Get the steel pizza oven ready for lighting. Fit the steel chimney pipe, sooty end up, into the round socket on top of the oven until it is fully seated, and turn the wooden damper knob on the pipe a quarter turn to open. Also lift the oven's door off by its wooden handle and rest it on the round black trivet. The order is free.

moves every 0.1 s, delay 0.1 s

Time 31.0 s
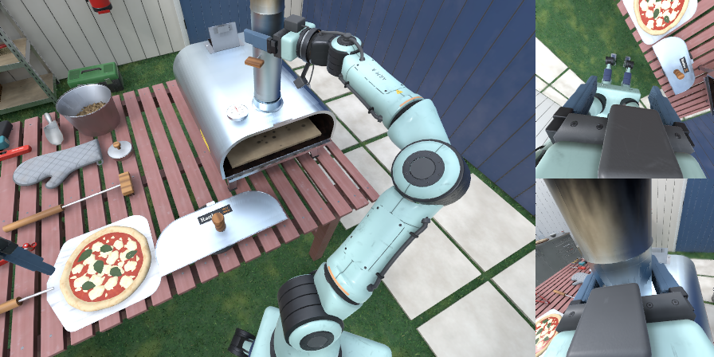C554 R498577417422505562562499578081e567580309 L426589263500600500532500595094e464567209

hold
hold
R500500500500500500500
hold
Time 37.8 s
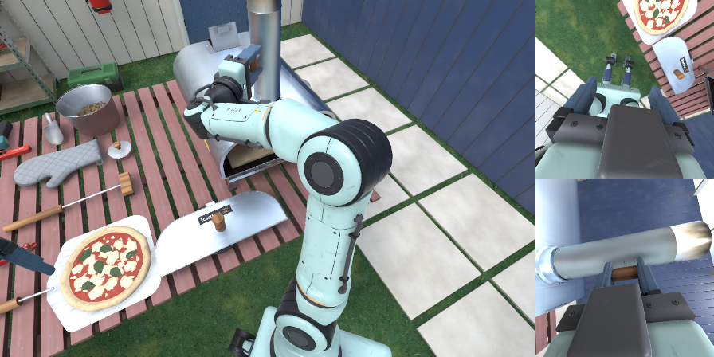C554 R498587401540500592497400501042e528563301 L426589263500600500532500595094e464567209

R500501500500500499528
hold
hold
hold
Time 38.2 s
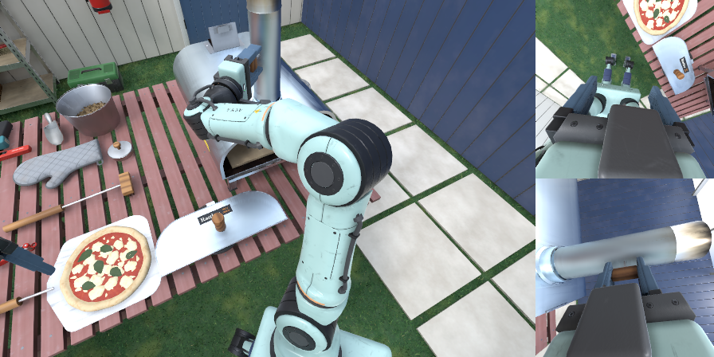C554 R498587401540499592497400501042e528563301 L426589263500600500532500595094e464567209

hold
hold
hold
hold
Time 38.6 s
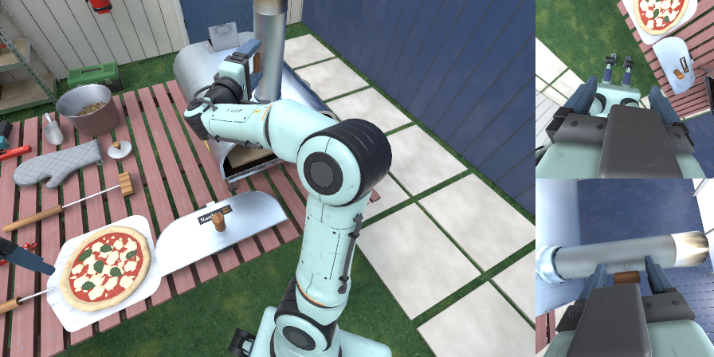C554 R498587401540500592497400501070e528563301 L426589263500600500532500595094e464567209

R499499497
R497499492
R492499481
R487500469
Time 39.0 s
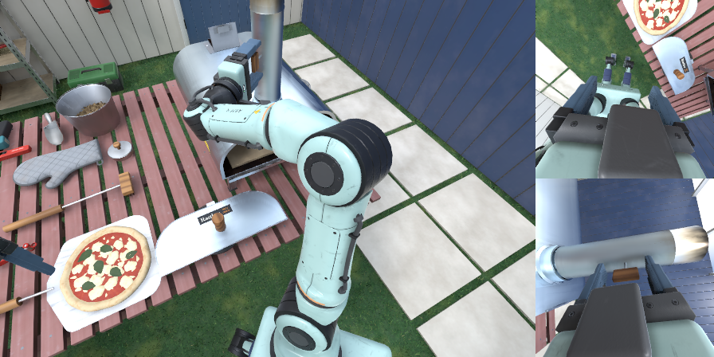C554 R497587400540499592496400501070e529563300 L426589263500600500532500595094e464567209

R484500456
R485500446
R488500441
R492500438
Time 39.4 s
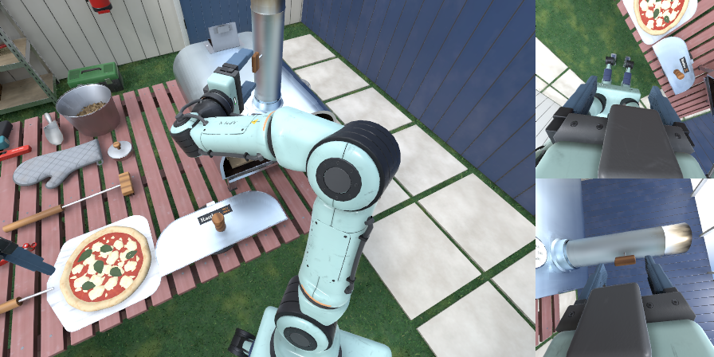C554 R493587385540500592496400501070e533562298 L426589263500600500532500595094e464567209

R495500445
R497500457
R499500473
hold
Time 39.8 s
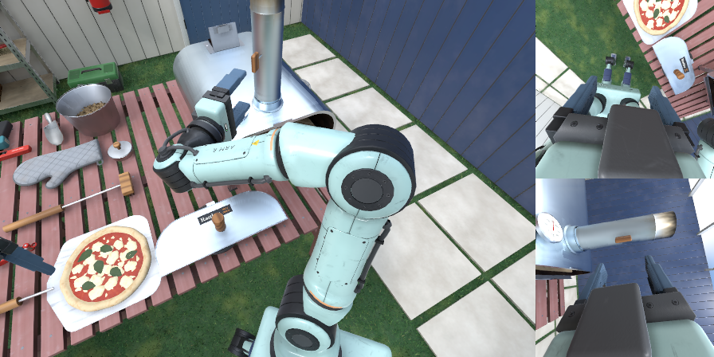C554 R491587368539499592496400501070e536562297 L426589263500600500532500595094e464567209

hold
hold
hold
hold
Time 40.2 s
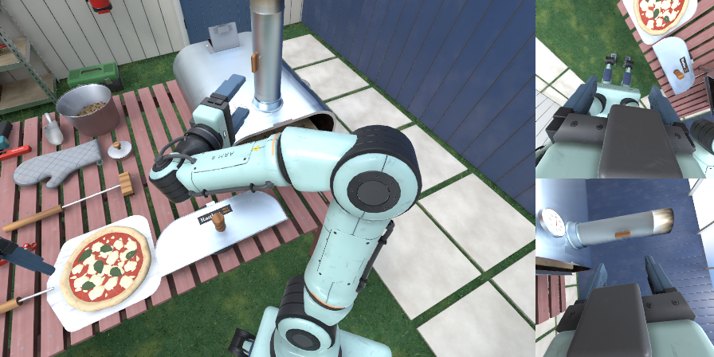C554 R491587366540500592496400501070e536562296 L426589263500600500532500595094e464567209

R500500500
hold
hold
hold
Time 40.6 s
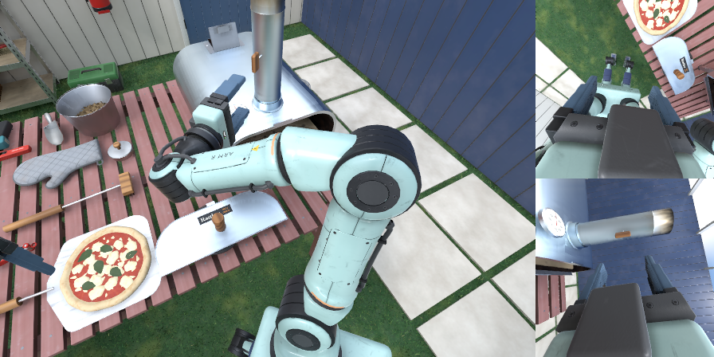C554 R491587366540500592496400501070e536562296 L426589263500600500532500595094e464567209

hold
hold
hold
hold
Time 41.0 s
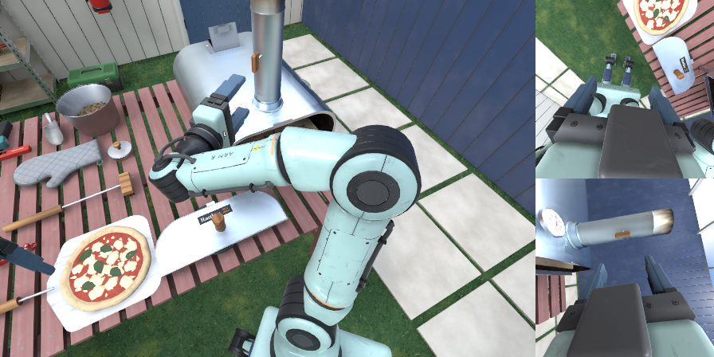C554 R491587366540500592496400501070e536562296 L426589263500600500532500595094e464567209

hold
hold
hold
hold
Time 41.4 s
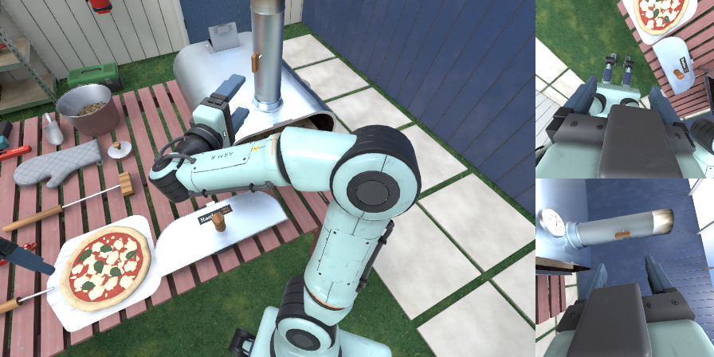C554 R491587366540500592496400501070e536562296 L426589263500600500532500595094e464567209

hold
hold
hold
hold
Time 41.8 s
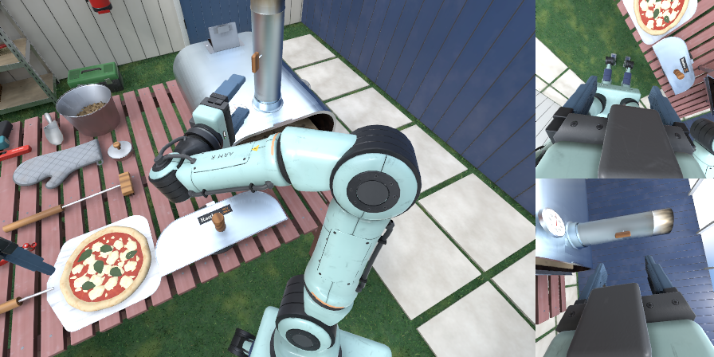C554 R491587366540500592496400501070e536562296 L426589263500600500532500595094e464567209

done
